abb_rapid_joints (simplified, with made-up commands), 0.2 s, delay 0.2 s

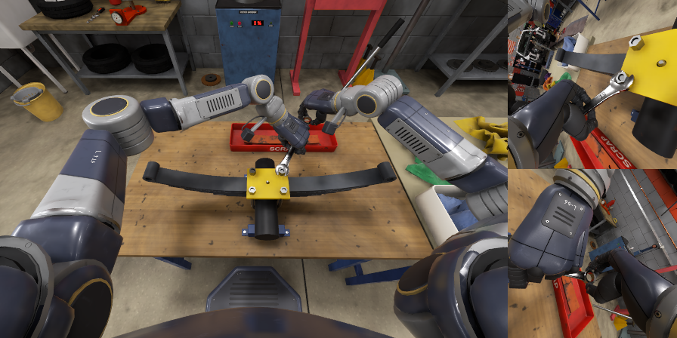R joints 54 75 -80 95 67 -53 -8, 586 -183 215, 30 -6 -95, 70 69 17, 17, tips 14 36 122, 26 69 127, 6 65 127, -10 43 56, -22 42 51. L joints 5 84 -92 61 118 -59 -82, 503 -127 160, 24 -16 -96, 54 84 0, 0, tips 16 -40 106, 19 -50 107, 7 -45 63, -10 -43 56, -22 -42 51. Torso joints 596. Base. Head 0 56. Camera 106 -1 644, 56 0 -83, 0 -100 0
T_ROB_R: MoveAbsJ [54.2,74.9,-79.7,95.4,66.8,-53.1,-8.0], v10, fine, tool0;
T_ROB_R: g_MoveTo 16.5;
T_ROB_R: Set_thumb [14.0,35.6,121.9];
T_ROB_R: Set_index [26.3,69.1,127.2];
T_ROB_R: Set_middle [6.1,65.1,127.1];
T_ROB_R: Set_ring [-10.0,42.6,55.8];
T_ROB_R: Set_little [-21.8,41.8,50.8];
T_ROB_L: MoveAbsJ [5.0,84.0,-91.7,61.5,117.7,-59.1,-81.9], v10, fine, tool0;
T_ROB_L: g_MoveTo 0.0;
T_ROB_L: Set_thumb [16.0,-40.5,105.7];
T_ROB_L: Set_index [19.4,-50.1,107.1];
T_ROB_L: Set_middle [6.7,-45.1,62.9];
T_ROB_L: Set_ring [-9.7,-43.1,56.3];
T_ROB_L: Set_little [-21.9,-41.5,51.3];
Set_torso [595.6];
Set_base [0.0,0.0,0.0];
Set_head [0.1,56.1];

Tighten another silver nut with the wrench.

T_ROB_R: MoveAbsJ [55.3,75.1,-80.0,97.0,64.3,-54.6,-4.4], v40, fine, tool0;
T_ROB_R: g_MoveTo 1.5;
T_ROB_R: Set_thumb [17.7,54.4,113.9];
T_ROB_R: Set_index [22.6,53.8,123.1];
T_ROB_R: Set_middle [6.0,56.2,123.8];
T_ROB_R: Set_ring [-10.1,42.5,55.9];
T_ROB_R: Set_little [-21.4,41.7,50.8];
T_ROB_L: MoveAbsJ [3.9,83.8,-91.0,59.9,118.3,-61.0,-84.2], v40, fine, tool0;
T_ROB_L: Set_thumb [19.1,-51.6,98.5];
T_ROB_L: Set_index [22.2,-40.3,100.0];
T_ROB_L: Set_middle [6.7,-45.1,62.8];
T_ROB_L: Set_ring [-9.8,-42.6,56.8];
T_ROB_L: Set_little [-21.5,-41.6,51.3];
Set_base [-0.1,0.0,0.0];
